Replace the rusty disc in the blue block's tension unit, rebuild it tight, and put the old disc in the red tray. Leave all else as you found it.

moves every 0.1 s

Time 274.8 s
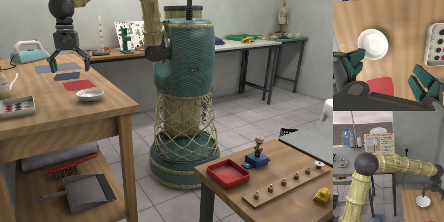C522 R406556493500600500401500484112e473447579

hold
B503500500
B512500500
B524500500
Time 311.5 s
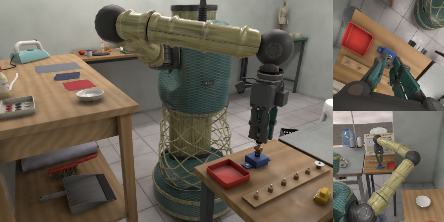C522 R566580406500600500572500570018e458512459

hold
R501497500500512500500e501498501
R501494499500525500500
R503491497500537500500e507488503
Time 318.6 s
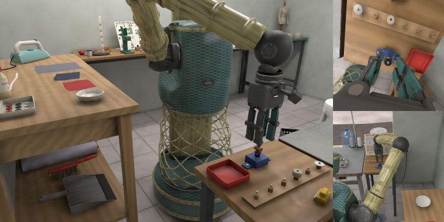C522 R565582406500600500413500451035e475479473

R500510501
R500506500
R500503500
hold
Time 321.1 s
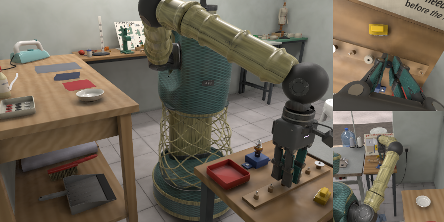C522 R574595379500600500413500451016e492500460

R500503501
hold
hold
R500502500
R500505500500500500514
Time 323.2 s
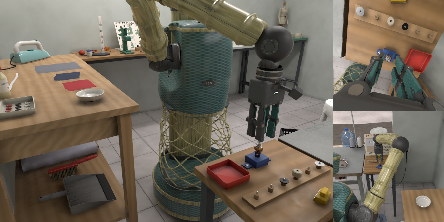C522 R565579406500600500413500451030e475478474

R500501500
hold
hold
hold
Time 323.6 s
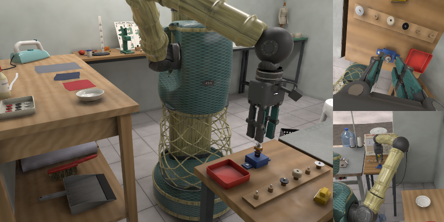C522 R565579406500600500413500451030e475479474

R500507501
R500514501
R500516500
R500514500
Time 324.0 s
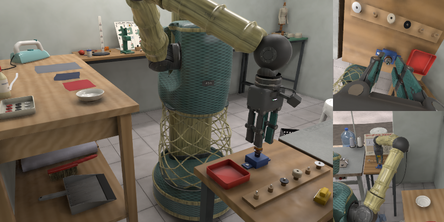C522 R565584406500600500413500451030e476480473

R500510500
R500506500
R500503500
hold
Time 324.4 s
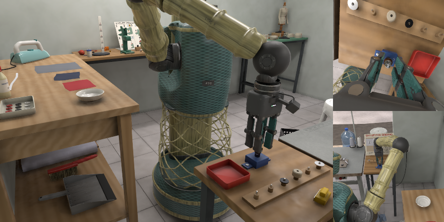C522 R565587406500600500413500451030e476481472

hold
R501499500500500500478
hold
hold
R500500501
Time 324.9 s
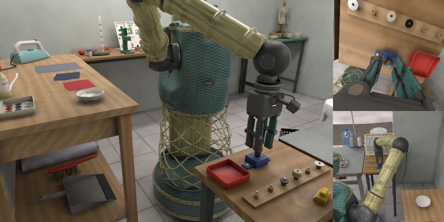C522 R565587406500600500413500451030e476481472

hold
R500500500
hold
hold
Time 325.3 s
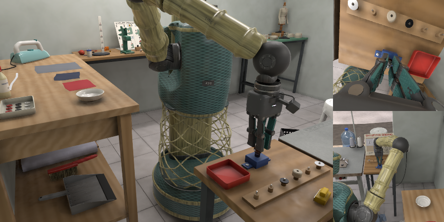C522 R565587406500600500413500451013e476481472

hold
hold
R500493500e497499500
R500485500e496496503
R500479500e497493505
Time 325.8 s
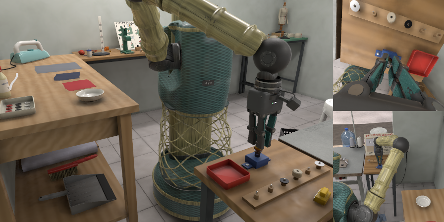C522 R565584406500600500413500451013e476480472

R503478499e500494505
R516483492e513500499
R530493485e529508491
R541504479e541515486
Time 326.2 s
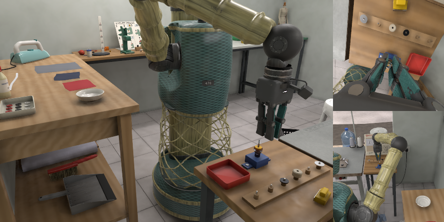C522 R572577403500600500413500451012e481480472

R546512477e546521483
R544518477499500500500e545526483
R539523479e540527486
R528525486e529523489
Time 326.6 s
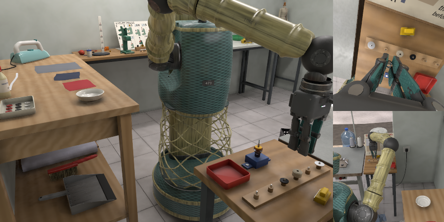C522 R590584393500600501413500451012e501491465

R516525492e517517492
R506519497e507510495
R501513499e501506497
R500508500
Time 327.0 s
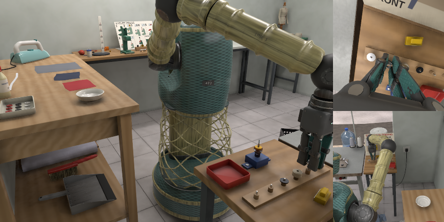C522 R595593391500600500413500451012e505497462

R500506500
hold
hold
hold
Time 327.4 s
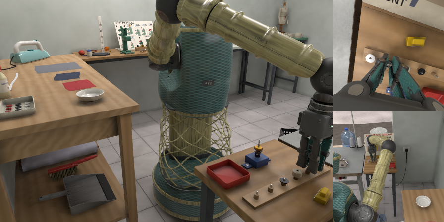C522 R595594391500600500413500451012e506497462

R500503500
R500505500500500500515
R500504500
hold
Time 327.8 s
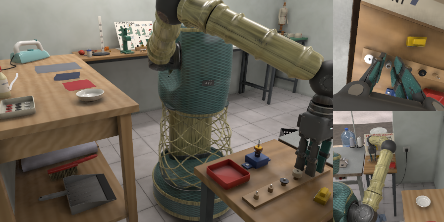C522 R594596391500600500413500451028e506498462

hold
R500498500
R500490500
R498480501
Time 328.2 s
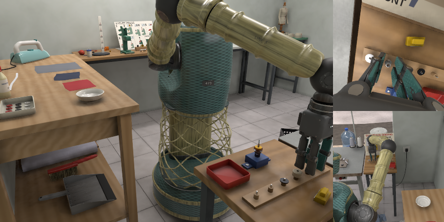C522 R594593391500600500413500451028e506497462

R488470507
R476466513e472475512
R464469519e460473514
R457478523500500500504e455473516
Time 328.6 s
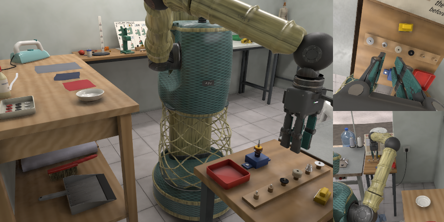C522 R583580397500600499413500451028e495487467

R455485524e454476517
R457490523e457481516
R467498517
R480506511
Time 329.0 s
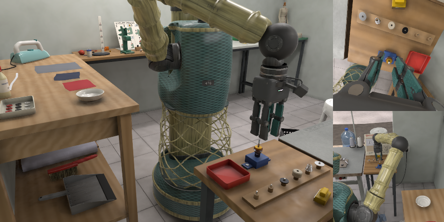C522 R567577405501600499413500451032e477478474

R491508505
R498505501
R500502500
hold
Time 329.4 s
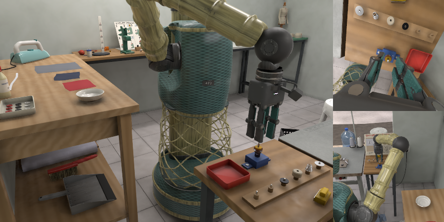C522 R565579406500600499413500451032e475478474

hold
hold
R500507501
R500514501
R500518500
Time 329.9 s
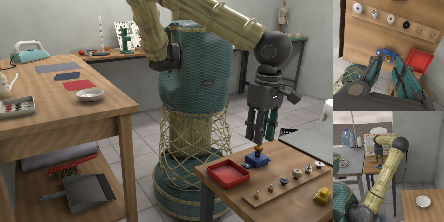C522 R565582406500600500413500451032e476479473

R501517500
R500512500
R500507500e499505496
R500503500
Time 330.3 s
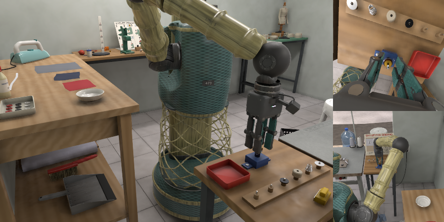C522 R565588406500600500413500451032e476481472

hold
hold
R500500501500500500478
hold
hold
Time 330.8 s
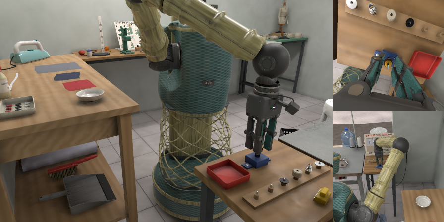C522 R565588406500600500413500451020e476482471

hold
hold
hold
R500499500500500500495
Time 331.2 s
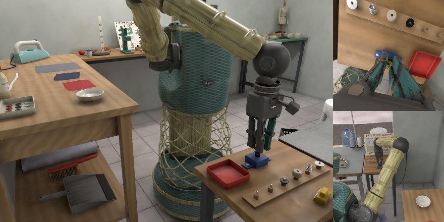C522 R565588406500600500413500451014e476482471

R500496500
R500491500
R500487500
R500488500
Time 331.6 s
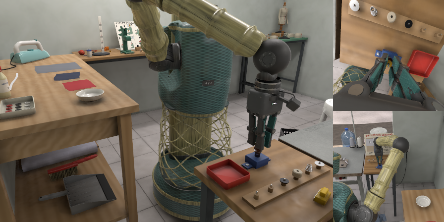C522 R565585406500600500413500451014e476481472

hold
hold
hold
R500489500
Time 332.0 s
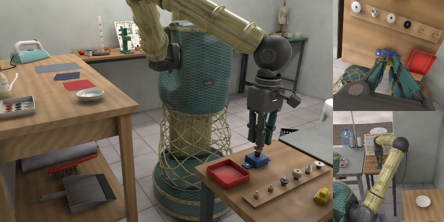C522 R565583406500600500413500451014e476480473

R500481497
R499482483e502503498
R498492467e507514489
R497505454e512523482
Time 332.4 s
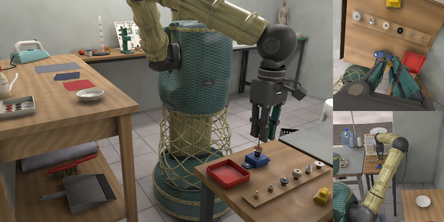C522 R565577399500600500413500451014e477481472

R497512449e516528479
R497519451e518531478
R497523457e517530480
R498525470e513525485
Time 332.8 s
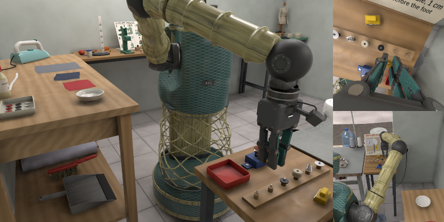C522 R563584378500600501413501451014e484494463

R499524483e508519489
R499519493
R500513498
R501508500
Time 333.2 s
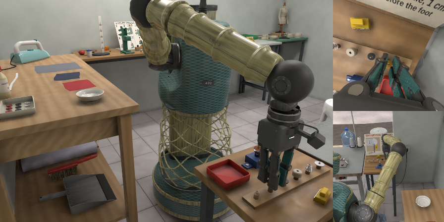C522 R563593373500600500413500451014e486500460

R501506501
hold
R500501500
hold
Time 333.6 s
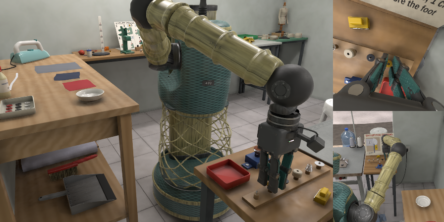C522 R563594373500600500413500451014e486501459

hold
R500503500
R500505501500500500514
hold
R500501500
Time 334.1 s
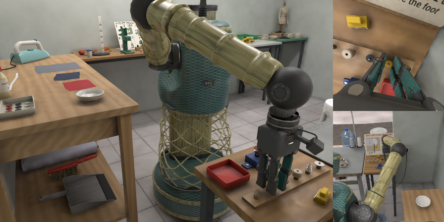C522 R563596374500600500413500451028e486501459

hold
R500498500
R500490500
R500480503
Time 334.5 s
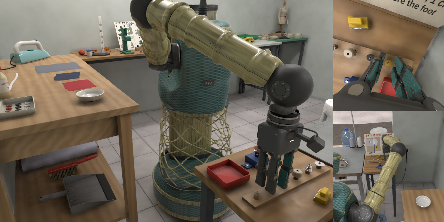C522 R563593373500600500413500451028e486501459

R501470514e493482509
R502465527e488473515
R503469539e485468519
R504477547500500500508e483468521
